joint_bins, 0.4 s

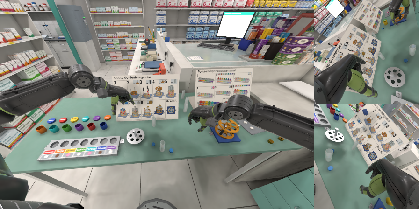R joints 84 50 -84 116 74 -58 24, 460 -108 132, -1 0 -100, 70 71 -1, 25, tips 15 19 124, 15 75 126, 7 43 74, -10 40 66, -22 39 59. L joints 95 72 -83 116 90 -63 11, 453 250 203, 0 0 -100, -82 58 0, 65, tips 15 7 124, 15 -101 125, 6 -43 74, -10 -40 66, -21 -39 59. Torso joints 458. Base. Camera 106 16 555, 74 14 -65, 19 -98 0

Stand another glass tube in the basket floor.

127 86 123 153 86 104 199 68 128 128 128 128 128 128 128 128 128 128 128 128 128 128 128 128 128 128 128 128 128 128 170 128 128 128 128 128 128 128 128 128 128 128 128 128 128 128 127 128 128 128
